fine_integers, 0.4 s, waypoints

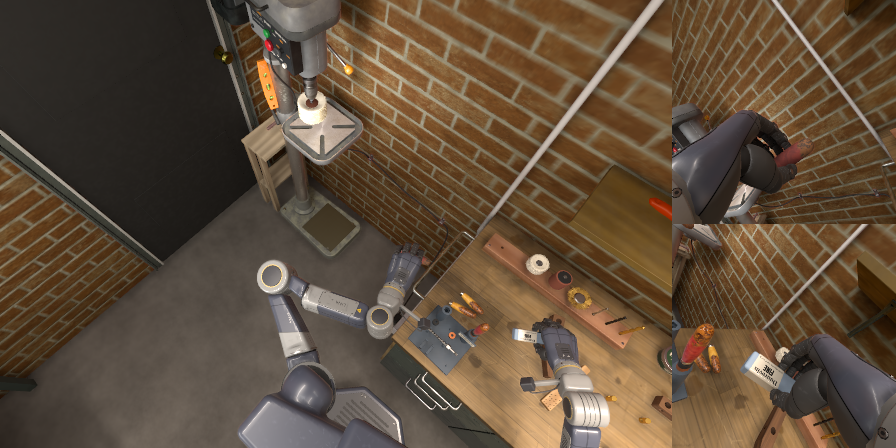R 569 -164 237, 28 11 -95, 79 54 30, 24, tips 16 28 124, 21 67 125, 4 67 125, -12 66 122, -28 64 109. L 538 214 262, 69 16 -71, -69 -16 -71, 18, tips 15 -30 124, 21 -63 125, 4 -63 125, -13 -61 121, -28 -60 110. Base. Camera 103 126 1295, 32 29 -90, 64 -77 -1
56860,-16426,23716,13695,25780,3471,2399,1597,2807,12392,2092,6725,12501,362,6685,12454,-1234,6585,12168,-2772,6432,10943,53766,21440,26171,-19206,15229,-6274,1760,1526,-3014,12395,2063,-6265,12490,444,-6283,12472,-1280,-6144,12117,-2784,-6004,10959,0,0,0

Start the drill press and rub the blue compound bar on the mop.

48600,-15808,32394,17135,20770,6154,931,1644,5925,11179,2007,4974,11905,405,5985,12206,-1255,6120,12018,-2764,6420,10941,53751,21440,26176,-19210,15226,-6280,304,1735,-6115,11095,2055,-4444,11790,400,-5367,12064,-1159,-5788,12011,-2778,-6000,10960,-1,-2,0
